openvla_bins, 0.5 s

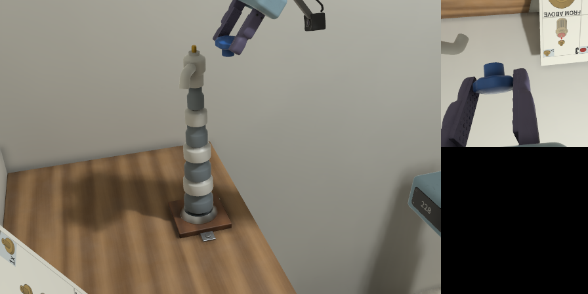R 22 -143 704, -51 84 18, 50 46 -73, 34. Base. Camera 625, 0 -85 -52

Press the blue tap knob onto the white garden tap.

90 102 176 128 123 123 87 128 128 128
